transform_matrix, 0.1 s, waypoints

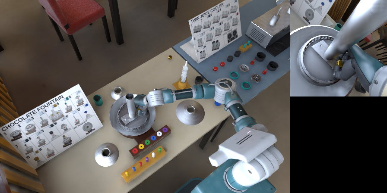R 608 13 81, -6 8 -99, 96 27 -4, 16, tips 18 25 106, 17 68 108, 6 44 74, -10 40 66, -22 39 59. Base. Camera 94 300 1222, 43 -28 -86, -59 -81 -3
matrix: -0.270 0.961 -0.064 0.608 0.958 0.275 0.077 0.013 0.092 -0.040 -0.995 0.081; gripper: 0.016; thumb: 0.018 0.025 0.106; index: 0.017 0.068 0.108; middle: 0.006 0.044 0.074; ring: -0.010 0.040 0.066; little: -0.022 0.039 0.059
base: 0.000 0.000 0.000

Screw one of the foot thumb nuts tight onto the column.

matrix: -0.271 0.960 -0.066 0.606 0.958 0.276 0.076 0.007 0.092 -0.043 -0.995 0.081; gripper: 0.015; thumb: 0.017 0.026 0.106; index: 0.017 0.067 0.108; middle: 0.006 0.044 0.073; ring: -0.010 0.040 0.064; little: -0.021 0.039 0.059
